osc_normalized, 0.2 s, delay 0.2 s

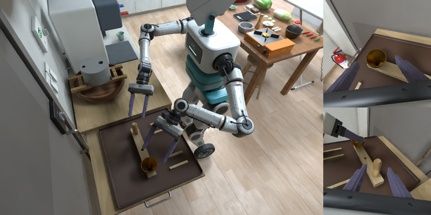R 568 245 106, 42 73 -54, 87 -50 0, 61. L 543 478 91, 64 42 -64, 55 -84 0, 107. Base. Camera 643 881 938, -20 -60 -78, -95 32 0

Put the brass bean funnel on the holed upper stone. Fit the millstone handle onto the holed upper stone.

[0.000, 0.000, 0.000, 0.000, 0.000, 0.000, 0.05, 0.000, 0.000, 0.000, 0.000, 0.000, 0.000, -0.68, 0.000, 0.000, 0.000]
